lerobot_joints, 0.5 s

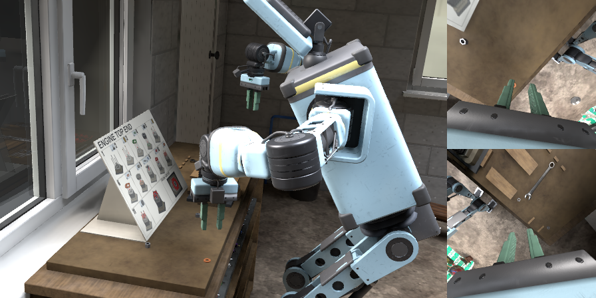R joints 147 86 -99 131 -77 102 -9, 349 -388 271, 0 0 -100, 82 -57 0, 24. L joints 119 82 -105 137 -102 79 -9, 341 345 107, 0 -1 -100, -90 -44 0, 30. Torso joints 363. Base. Camera 128 1473 665, 16 -94 -29, -98 -19 7
{"right_j1.pos": 146.7, "right_j2.pos": 86.3, "right_j3.pos": -98.6, "right_j4.pos": 130.7, "right_j5.pos": -76.7, "right_j6.pos": 102.3, "right_j7.pos": -9.4, "right_grip.pos": 22, "left_j1.pos": 119.5, "left_j2.pos": 82.1, "left_j3.pos": -105.4, "left_j4.pos": 136.5, "left_j5.pos": -101.8, "left_j6.pos": 78.5, "left_j7.pos": -8.5, "left_grip.pos": 27, "t1.pos": 362.6, "forward.pos": 0.0, "left.pos": 0.0, "turn_left.pos": 0.0}

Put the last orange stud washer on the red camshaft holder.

{"right_j1.pos": 146.7, "right_j2.pos": 86.3, "right_j3.pos": -98.6, "right_j4.pos": 130.7, "right_j5.pos": -76.7, "right_j6.pos": 102.4, "right_j7.pos": -9.3, "right_grip.pos": 22, "left_j1.pos": 115.6, "left_j2.pos": 87.5, "left_j3.pos": -106.7, "left_j4.pos": 132.1, "left_j5.pos": -104.6, "left_j6.pos": 74.0, "left_j7.pos": -13.1, "left_grip.pos": 27, "t1.pos": 362.6, "forward.pos": 0.0, "left.pos": 0.0, "turn_left.pos": 0.0}
